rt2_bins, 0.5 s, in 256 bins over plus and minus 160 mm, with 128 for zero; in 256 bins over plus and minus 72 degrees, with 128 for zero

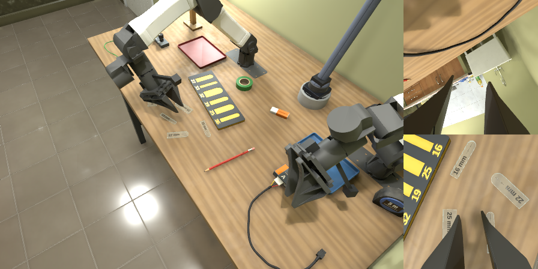R 437 -189 57, -24 39 -89, 89 46 -4, 28. L 373 244 94, 86 -10 -50, 43 69 59, 45. Camera 667 329 651, -31 -51 -80, -84 54 -2

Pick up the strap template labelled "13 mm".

0 87 85 167 132 126 96 170 149 30 124 119 145 107 170
